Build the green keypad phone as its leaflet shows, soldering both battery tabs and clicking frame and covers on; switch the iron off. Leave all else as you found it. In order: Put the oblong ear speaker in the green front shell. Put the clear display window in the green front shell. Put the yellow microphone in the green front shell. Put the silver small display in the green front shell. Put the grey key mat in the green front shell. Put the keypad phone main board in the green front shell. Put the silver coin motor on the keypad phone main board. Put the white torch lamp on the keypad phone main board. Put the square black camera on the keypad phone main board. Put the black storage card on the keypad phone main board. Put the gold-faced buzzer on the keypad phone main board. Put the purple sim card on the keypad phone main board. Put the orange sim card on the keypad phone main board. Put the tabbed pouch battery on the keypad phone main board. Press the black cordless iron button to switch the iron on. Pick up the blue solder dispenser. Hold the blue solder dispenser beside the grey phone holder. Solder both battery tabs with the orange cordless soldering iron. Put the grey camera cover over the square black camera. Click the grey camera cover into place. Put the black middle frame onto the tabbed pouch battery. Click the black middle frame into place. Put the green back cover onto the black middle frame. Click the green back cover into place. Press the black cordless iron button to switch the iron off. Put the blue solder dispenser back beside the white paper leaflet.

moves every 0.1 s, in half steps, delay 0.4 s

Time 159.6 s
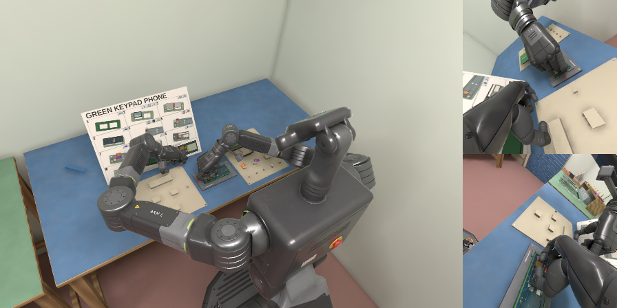C547 R503749449502600498414501448003t518533606i518559608m506544566r490542559l479540554e597715457 L468743454500600500421500439029t516484607i516422608m506456574r490460566l478461560e446680367

R505476503i500502500m500499503r500499503l500500502
R506466509m500499505r500499505l500499504
R511466516t500501500m500500506
R512478518r500499503l501499503
R510488511r500500502
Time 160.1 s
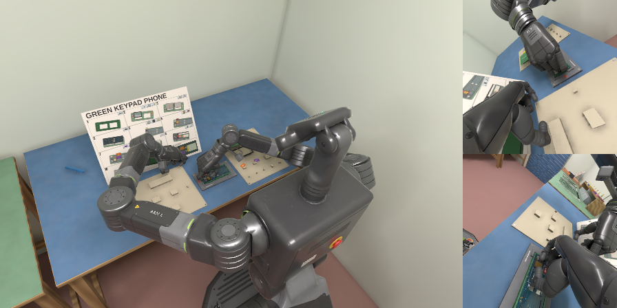C547 R503748449502600498414501448006t518531606i518561608m506544567r490542559l479540554e597715458 L468743454500600500421500439029t516484607i516422608m506456574r490460566l478461560e446680367

R505496503m500500502r500500502
hold
hold
R518496509501518498500t500498500i500501500
R539494521500538496500
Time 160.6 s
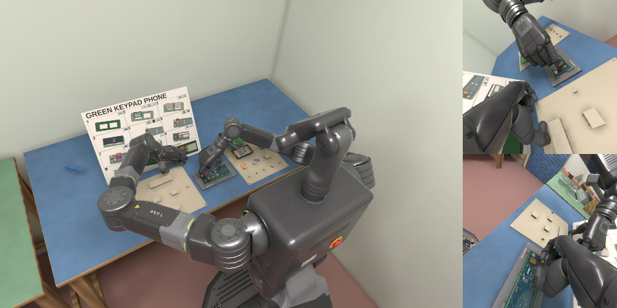C547 R505743452502600498414500448006t518532606i518562608m506544573r490540565l479539559e598713460 L468743454500600500421500439029t516484607i516422608m506456574r490460566l478461560e446680367

R562496533498558492500
R575500539495568492500
R582502543494576491500
R583502544494578491500
R583502544492578490500
R583504544491578492500
